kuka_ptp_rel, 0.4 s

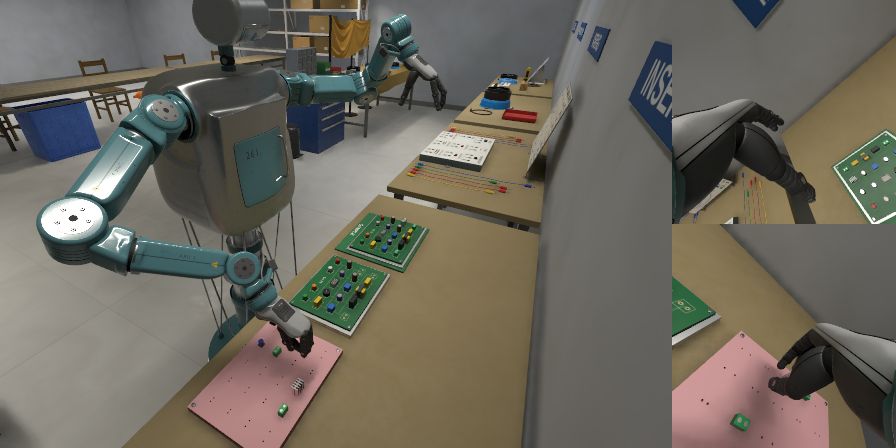R joints 45 67 -74 109 22 -46 70, 458 -334 60, 5 1 -100, 100 -3 5, 8, tips 15 30 124, 16 63 126, 7 44 74. L joints 78 60 -33 109 70 -105 34, 471 349 448, 0 0 -100, -100 0 0, 96, tips 15 12 123, 21 -106 124, 4 -106 125. Torso joints 386. Base. Camera 754 -714 682, -40 75 -53, 88 48 1

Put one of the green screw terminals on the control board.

R: PTP_REL {A1 4.53, A2 1.80, A3 -3.15, A4 -15.60, A5 16.14, A6 14.18, A7 -17.33}
R: GRIP(7.7)
